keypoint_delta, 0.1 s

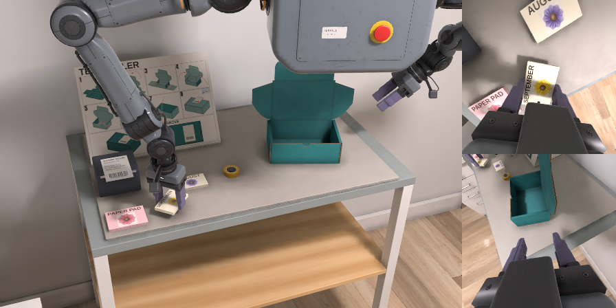R 464 840 1588, -71 71 0, 0 0 100, 55. L -164 972 1255, 5 99 13, 93 0 -38, 57. Base. Camera 1016, 0 55 84, 100 0 0

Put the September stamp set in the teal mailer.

R500500500 L499474501492500503509500496 B500500500
